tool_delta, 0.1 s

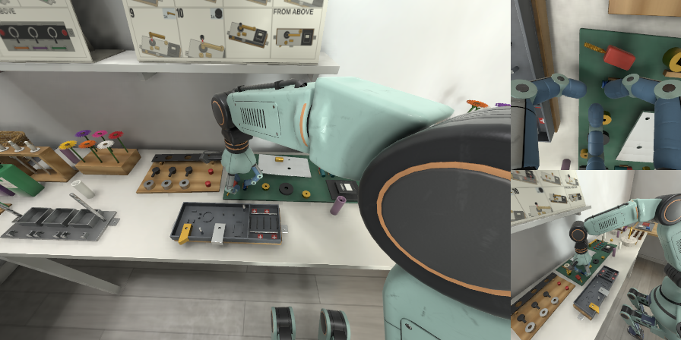R -46 417 347, 0 100 -1, 45 1 89, 23, tips 0 -20 132, 17 10 132, -17 10 132. Base. Head 3 45. Camera 468, 0 71 70, 100 0 0

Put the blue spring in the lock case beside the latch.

R503510505500500503501t500500499i500500500m500500500 B500500500
